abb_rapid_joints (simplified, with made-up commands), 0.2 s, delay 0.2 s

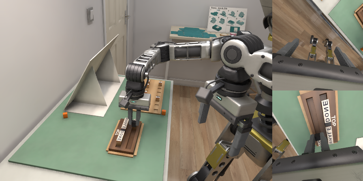R joints 78 36 -78 89 -100 95 -8, 489 -165 72, 0 0 -100, 87 -50 0, 17. L joints 109 40 -86 110 -70 100 -108, 381 135 237, 0 0 -100, 0 -100 0, 110. Torso joints 417. Base. Camera 703 431 570, -30 -82 -49, -95 32 3
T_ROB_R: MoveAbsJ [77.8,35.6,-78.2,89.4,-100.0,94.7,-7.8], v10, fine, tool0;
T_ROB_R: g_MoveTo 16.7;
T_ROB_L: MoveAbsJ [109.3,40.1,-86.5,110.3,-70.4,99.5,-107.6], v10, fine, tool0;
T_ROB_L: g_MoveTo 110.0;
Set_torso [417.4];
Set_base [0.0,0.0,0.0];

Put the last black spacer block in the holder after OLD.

T_ROB_R: MoveAbsJ [77.4,35.5,-78.4,89.0,-100.3,94.2,-8.1], v20, fine, tool0;
T_ROB_R: g_MoveTo 0.0;
Set_base [-0.1,0.0,0.0];
